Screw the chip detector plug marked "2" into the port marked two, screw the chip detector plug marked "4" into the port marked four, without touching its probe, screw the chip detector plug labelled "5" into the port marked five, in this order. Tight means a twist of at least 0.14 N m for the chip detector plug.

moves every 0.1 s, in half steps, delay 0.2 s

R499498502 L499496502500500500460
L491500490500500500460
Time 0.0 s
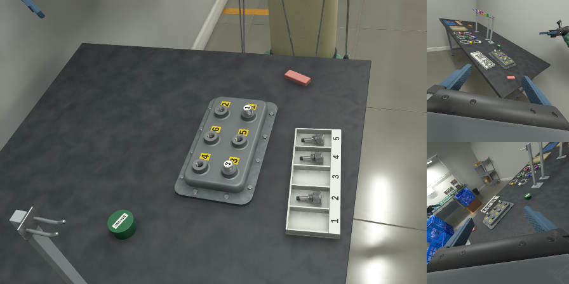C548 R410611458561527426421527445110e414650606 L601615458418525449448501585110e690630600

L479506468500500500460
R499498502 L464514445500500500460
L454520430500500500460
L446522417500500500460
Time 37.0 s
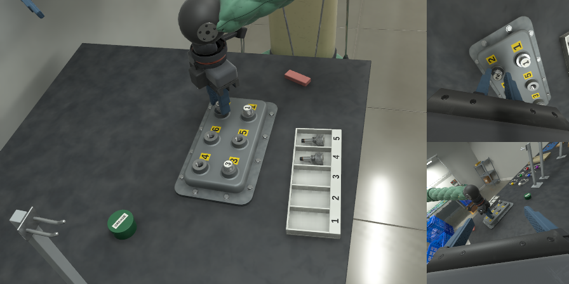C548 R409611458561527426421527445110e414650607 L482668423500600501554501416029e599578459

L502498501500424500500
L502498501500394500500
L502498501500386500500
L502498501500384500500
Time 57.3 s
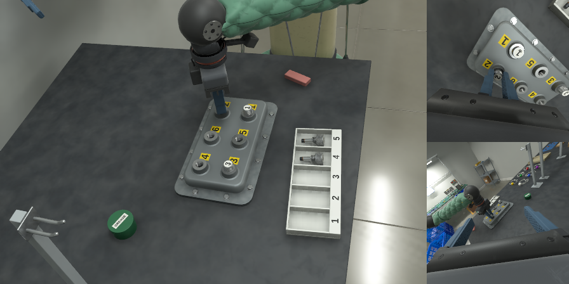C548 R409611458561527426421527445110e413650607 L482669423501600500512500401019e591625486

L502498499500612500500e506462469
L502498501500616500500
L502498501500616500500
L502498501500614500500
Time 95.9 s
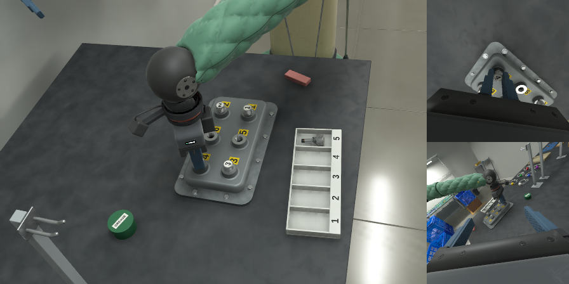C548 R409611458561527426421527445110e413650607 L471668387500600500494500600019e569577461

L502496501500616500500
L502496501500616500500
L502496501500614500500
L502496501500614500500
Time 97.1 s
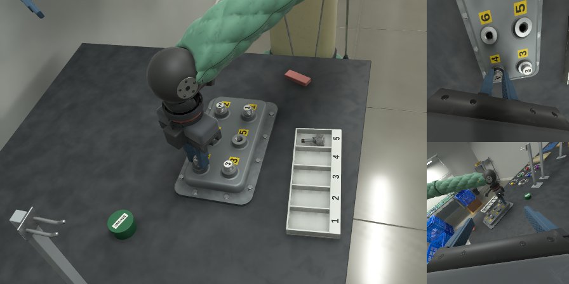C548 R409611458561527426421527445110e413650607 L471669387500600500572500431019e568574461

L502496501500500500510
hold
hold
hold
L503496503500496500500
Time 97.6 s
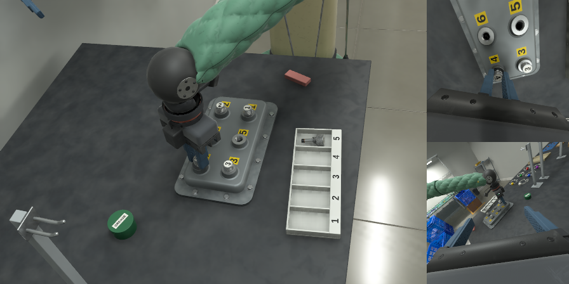C548 R409611458561527426421527445110e413650607 L471669387500600500570500428027e568574461

L503494503500462500500
L503494503500418500500
L502496501500392500500
L502498501500384500500
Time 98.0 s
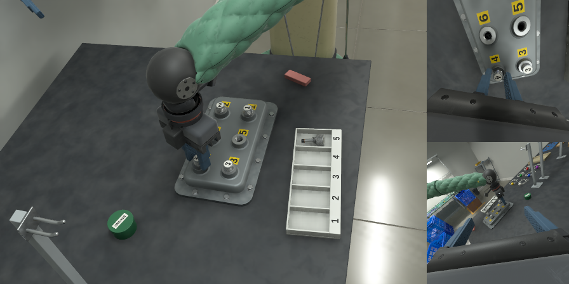C548 R409611458561527426421527445110e413650607 L471668387500600500577500436029e568574461

L502498501500384500500
L503496503500384500500
L503496503500384500500
L505496503500386500500
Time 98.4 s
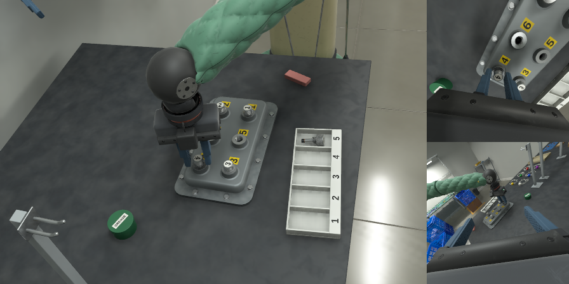C548 R409611458561527426421527445110e413650607 L471669386500600500599500510029e568575461

L504496501500386500500
L502496501500386500500
L503498503500386500500
L503498503498384501500
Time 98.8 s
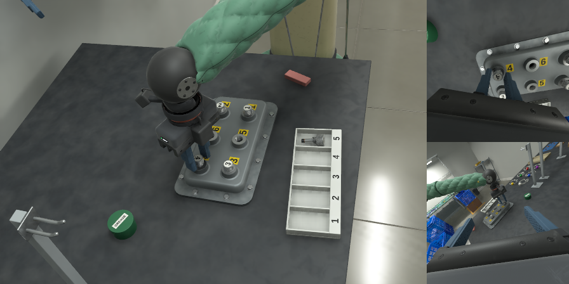C548 R409611458561527426421527445110e413650607 L471668386500600500559500581029e569576461

L502496501498386501500
L502496501500386500500e466520513
L503496503500386500500
L503496503500384500500
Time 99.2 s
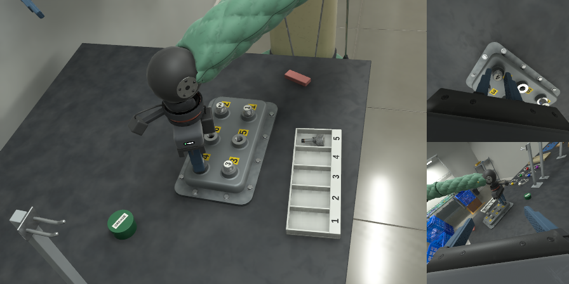C548 R409611458561527426421527445110e413650607 L471669386500600500480500598029e569577461

L502494501500384500500
L502498501500386500500
L502498501500384500500
L503496503500384500500
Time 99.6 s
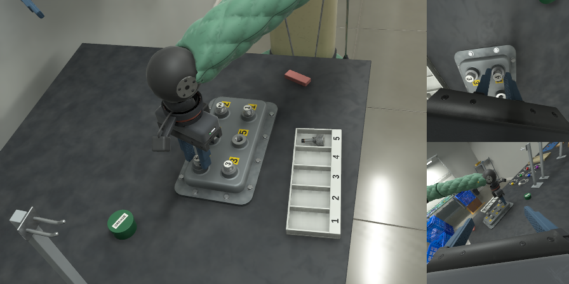C548 R409611458561527426421527445110e413650607 L471668387500600500414500552029e569579462

L503496503500382500500
L503496503500386500500
L502496501500386500500
L502496501500384500500
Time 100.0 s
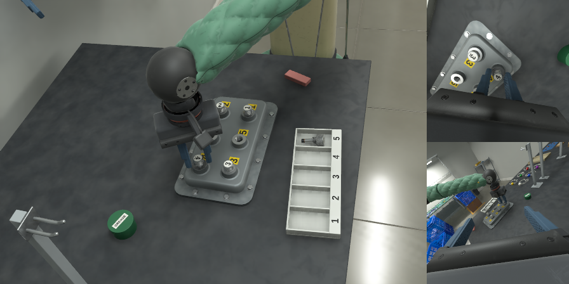C548 R409611458561527426421527445110e413650607 L471669387500600500404500470029e569580462

L502496501500386500500
L502496501500386500500
L503496503500386500500
L503498503500388500500
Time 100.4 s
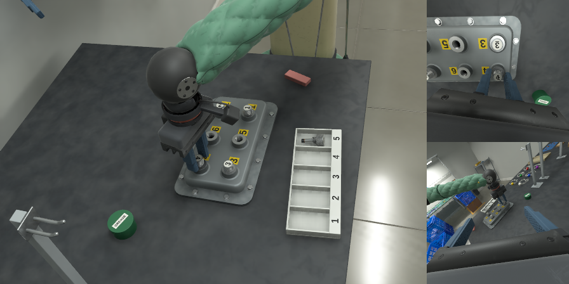C548 R409611458561527426421527445110e413650607 L471668386500600500458500409029e569582463

L503496503500422500500
L502496501500468500500
hold
hold
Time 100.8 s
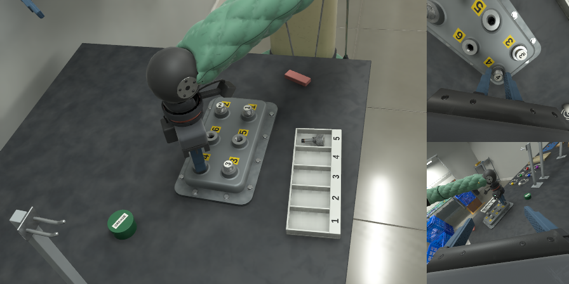C548 R409611458561527426421527445110e413650607 L471669387500600500529500404029e569584464

L503496503500500500471
hold
hold
hold
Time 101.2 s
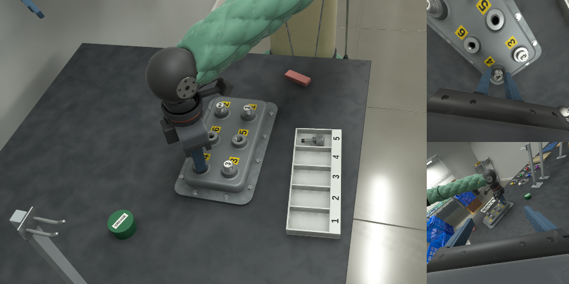C548 R409611458561527426421527445110e413650607 L471669387500600500532500405023e569584464

L502496501500504500500
L502496501500538500500
L502496501500582500500
L502496501500608500500
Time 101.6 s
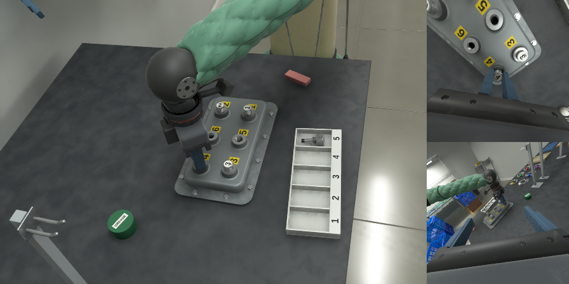C548 R409611458561527426421527445110e413650607 L471669387500600500529500404019e569584464

L502496501500616500500
L502496501500616500500
L502496501500616500500
L502496501500614500500
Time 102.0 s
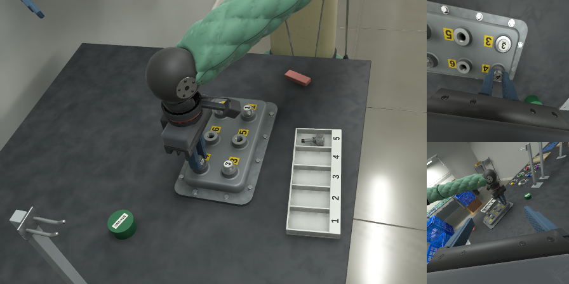C548 R409611458561527426421527445110e413650607 L471669387500600500454500411019e568582463

L502496501500616500500
L502496501500616500500
L502496501500616500500
L502496501500614500500
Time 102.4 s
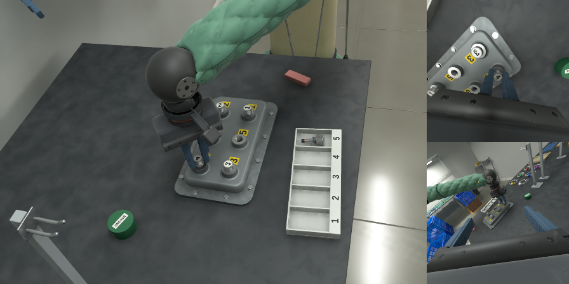C548 R409611458561527426421527445110e413650607 L471669387500600500403500474019e569580462

L502496501500616500500
L502496501500616500500
L502496501500616500500
L502496501500616500500
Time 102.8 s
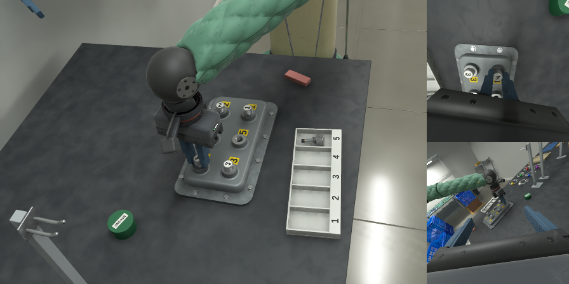C548 R409611458561527426421527445110e413650607 L471669387500600500415500553019e569579462

L502496501500616500500
L502496501500614500500
L502496501500614500500
L502496501500616500500
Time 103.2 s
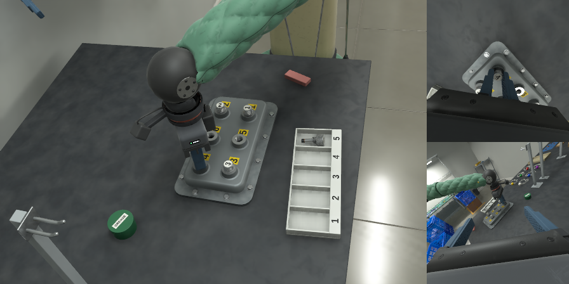C548 R409611458561527426421527445110e413650607 L471669387500600500483500599019e569577461

L502496501500614500500
L502496501500614500500
L502496501500614500500
L502496501500618500500
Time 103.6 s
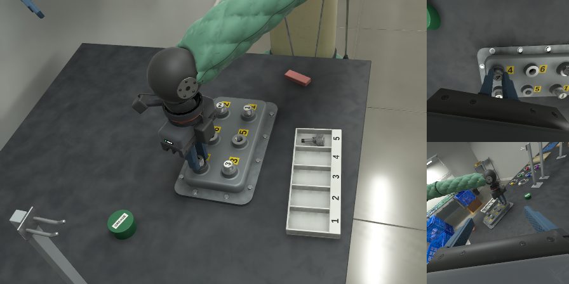C548 R409611458561527426421527445110e413650607 L471669386500600500561500579019e569576461

L502496501500616500500
L502496501500616500500
L502496501500616500500
L502496501500616500500
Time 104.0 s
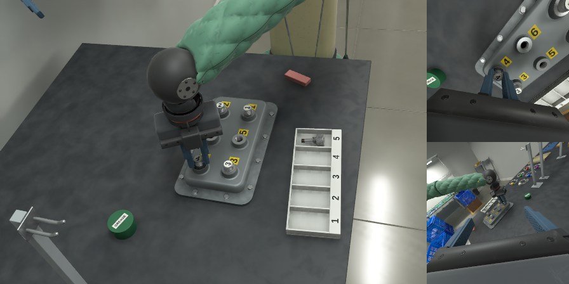C548 R409611458561527426421527445110e413650607 L471669386500600500600500508019e568575461

L502496501500614500500
L502496501500576500500
L502496501500532500500
hold
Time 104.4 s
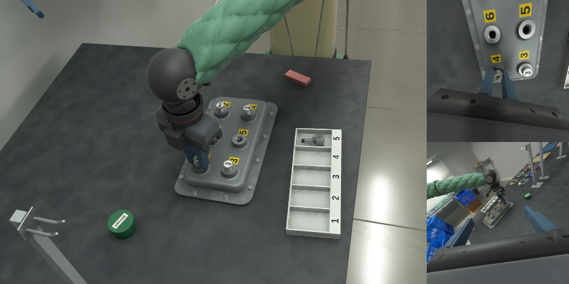C548 R409611458561527426421527445110e413650607 L471669386500600500574500433019e568574461

hold
L502496501500500500510
hold
hold
hold
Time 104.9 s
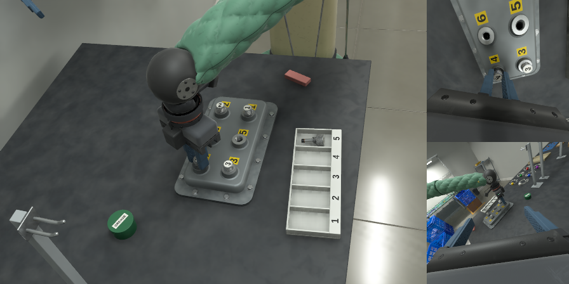C548 R409611458561527426421527445110e413650607 L471669386500600500570500428019e568574461

L503496503500496500500
L503496503500462500500
L503496503498418501500
L503496503498392501500
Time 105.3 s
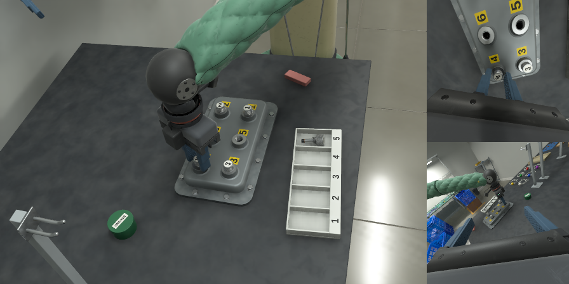C548 R409611458561527426421527445110e413650607 L471669386500600501570500429029e568574461

L502496501500386500500
L504496501500386500500
L503498503500386500500
L503496503500386500500
